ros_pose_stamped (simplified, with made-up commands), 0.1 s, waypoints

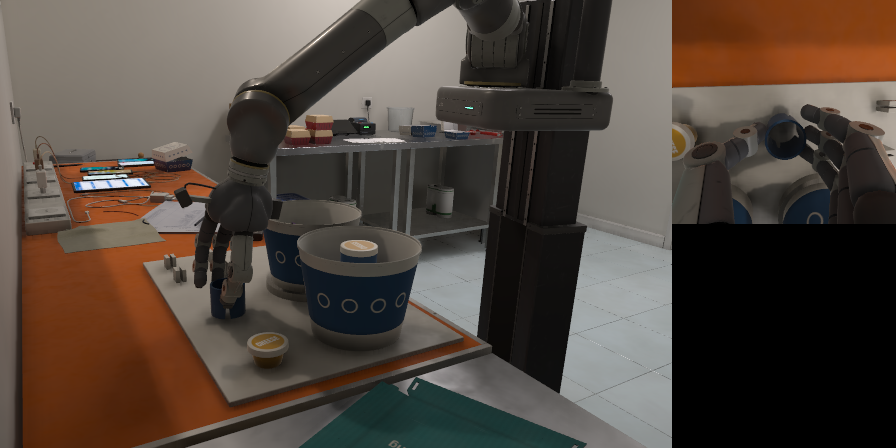R 693 281 68, 22 -5 -97, 14 -99 9, 48, tips 0 -35 175, 30 30 177, 0 37 178, -30 32 177. Base. Camera 759 1104 398, -28 -92 -27, -96 29 3
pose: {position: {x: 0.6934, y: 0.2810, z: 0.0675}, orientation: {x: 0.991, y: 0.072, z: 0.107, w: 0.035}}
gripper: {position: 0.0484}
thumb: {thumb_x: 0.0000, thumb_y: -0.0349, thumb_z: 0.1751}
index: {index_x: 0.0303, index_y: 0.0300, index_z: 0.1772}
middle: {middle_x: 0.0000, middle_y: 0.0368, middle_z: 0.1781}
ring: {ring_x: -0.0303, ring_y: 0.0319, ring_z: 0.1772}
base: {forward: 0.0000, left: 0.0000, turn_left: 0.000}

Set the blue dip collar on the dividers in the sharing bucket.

pose: {position: {x: 0.6934, y: 0.2810, z: 0.1275}, orientation: {x: 0.991, y: 0.072, z: 0.107, w: 0.035}}
gripper: {position: 0.0342}
thumb: {thumb_x: 0.0000, thumb_y: -0.0280, thumb_z: 0.1733}
index: {index_x: 0.0303, index_y: 0.0294, index_z: 0.1769}
middle: {middle_x: 0.0000, middle_y: 0.0281, middle_z: 0.1762}
ring: {ring_x: -0.0303, ring_y: 0.0292, ring_z: 0.1766}
base: {forward: 0.0004, left: 0.0000, turn_left: 0.000}
